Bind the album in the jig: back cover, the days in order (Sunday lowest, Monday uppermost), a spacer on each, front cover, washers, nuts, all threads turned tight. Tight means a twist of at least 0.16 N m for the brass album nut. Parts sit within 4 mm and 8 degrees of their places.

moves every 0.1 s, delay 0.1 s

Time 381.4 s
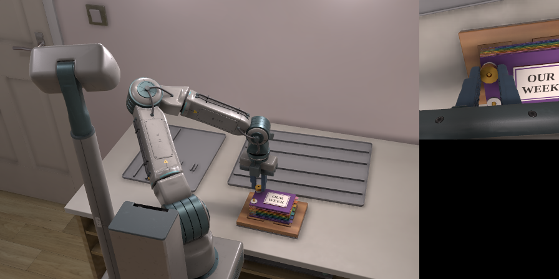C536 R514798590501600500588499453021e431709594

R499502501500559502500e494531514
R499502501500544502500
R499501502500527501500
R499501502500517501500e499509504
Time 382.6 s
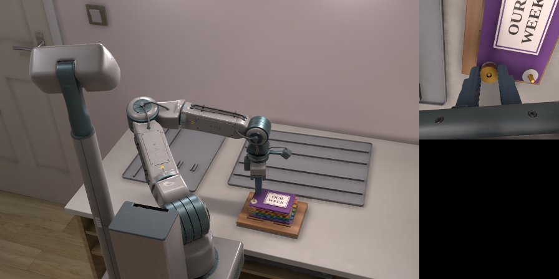C536 R514798590500600500489500401027e427732603

hold
R500500500501491500500
R500500500501470500500
R500499500500450500500e501486497
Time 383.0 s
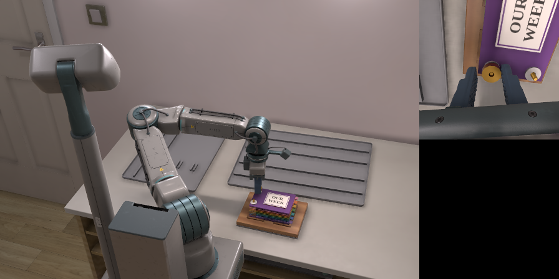C536 R514798590501600500491500400030e426737604

R501499500500441500500
R500500501500439499500e501484495
R500500500501439499500e500484495
R500500500501439499500
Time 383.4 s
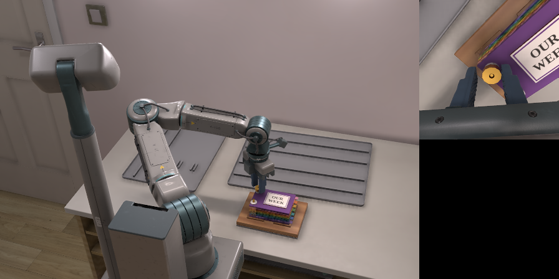C536 R514798591500600500561500421030e427730602

R500500500501439500500e504480494
R500500500501438500500
R500500500500438499500e504482493
R500500500500439499500
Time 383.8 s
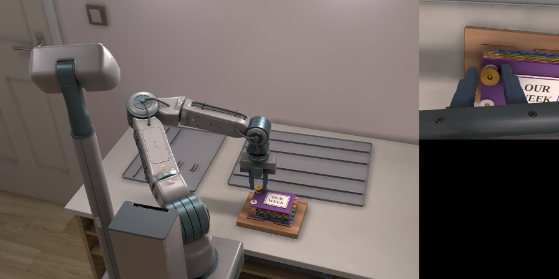C536 R514798590500600500600500493030e428723600

R500500500500439500500e503482493
R499499500501439500500
R500499500501439500500e505479491
R500500500501439500500
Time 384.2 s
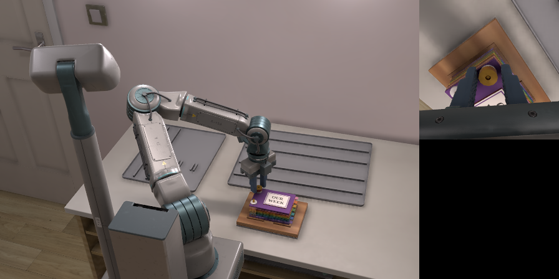C536 R514798591500600500571500570030e429715597

R500500500500439499500e507479489
R500500500501439499500e507477488
R500500500501439499500
R500500500500439500500e510476486
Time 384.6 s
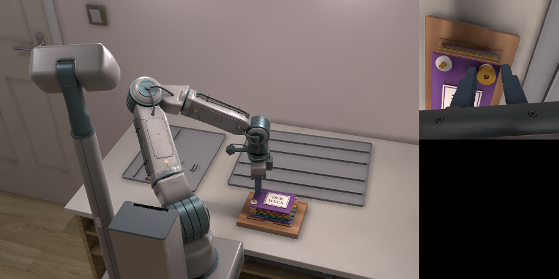C536 R514798591500600500494500600030e432705592

R500500500500439500500
R500500500501439500500e512477484
R500500500501439500500
R500500500501439500500e514477482
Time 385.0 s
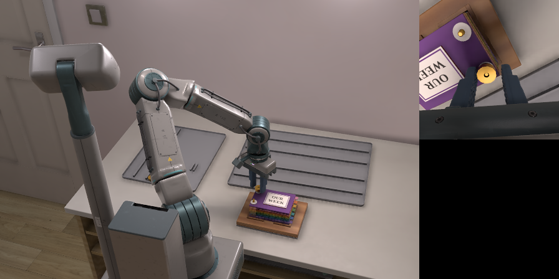C536 R514798590500600500422500562030e437695586

R500499500501439499500
R500499499501439499500e516477479
R500500499501439500500
R500500499500439500500e519481480
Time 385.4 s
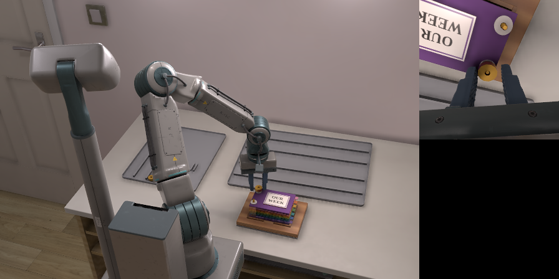C536 R514798590500600500402500482030e444686579

R500500500500439500500
R500499500501439499500e518484479
R500500500501439500500
R500500498500439500500e526483473
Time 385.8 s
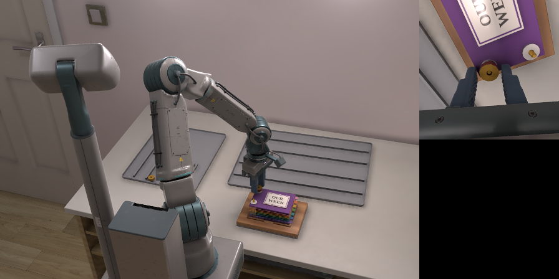C536 R513798591500600500448500414030e453678571

R500500499500439500500e537481464
R501499500501445500500e537483463
R502499500501460500500e528489473
R500499501501476500479e517494483
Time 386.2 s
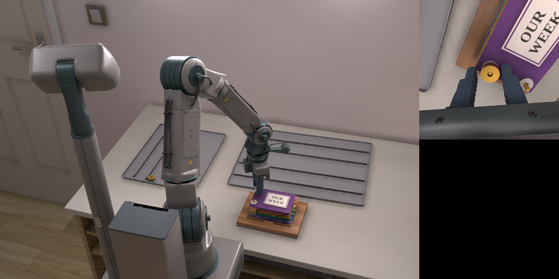C536 R514798590500600500528500404030e466672559

R499500501500490500500
R499500500500497500500
hold
hold
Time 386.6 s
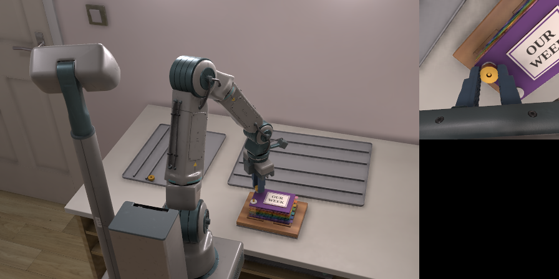C536 R514798590500600500548500412021e471670556

hold
R500500500500524500500e505499496
R500500500500548500500
R499501500500562500500
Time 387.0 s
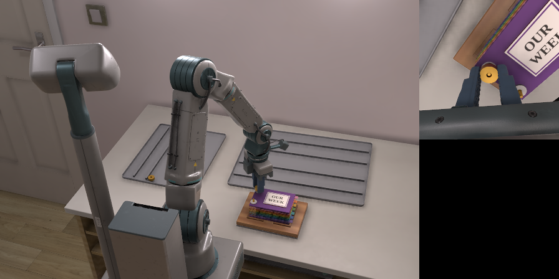C536 R514798590501600500530500405021e471670555

R499501501499563500500
R499501501499563501500
R499501501499562501500
R499501501500562501500
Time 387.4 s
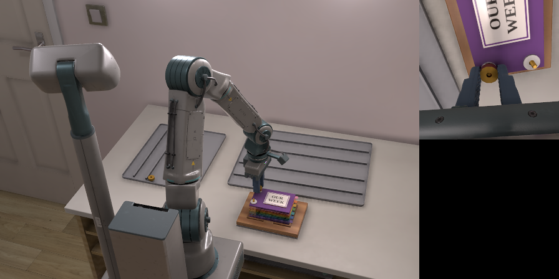C536 R514798590501600500446500416021e468671558

R499501501499562501500e484507516
R499502501500562501500
R498502501499562501500
R498502501499563501500e482510520
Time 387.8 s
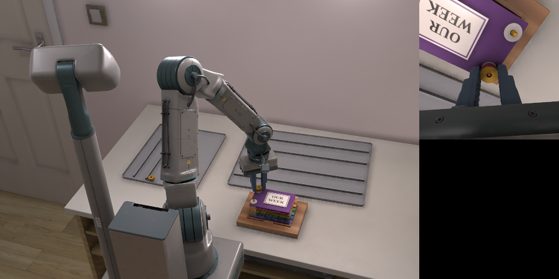C536 R514798590501600500401501485021e462673563

R498502501499563501500
R498502501500562501500e481514523
R499502501500562501500
R499502502500562501500
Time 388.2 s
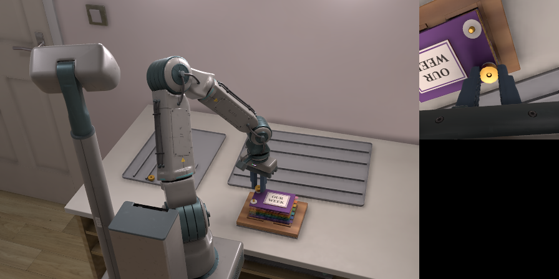C536 R514798590501600500425500566021e454677570

R499502502500563501500e481520523
R499503502500563501500
R499503502500562501500
R499503502500562501500e483525523
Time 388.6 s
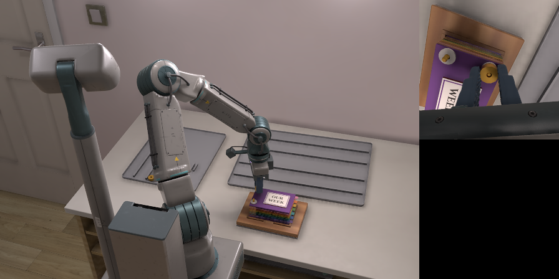C536 R514798590500600500502500600021e446684578

R499503502500562501500
R499503502500562501500
R499503502500562501500e486527520
R499503502500563501500
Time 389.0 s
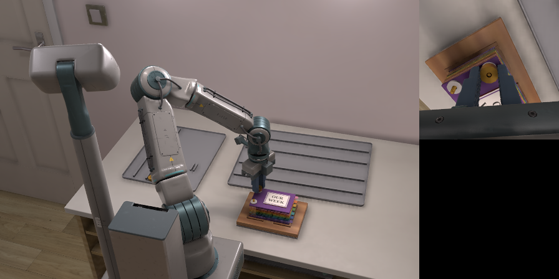C536 R514798590500600500577500564021e439693585

R499503502499563501500
R499504502499562501500e490527517
R499504502500562501500e489529517
R499504501500562501500e492528515
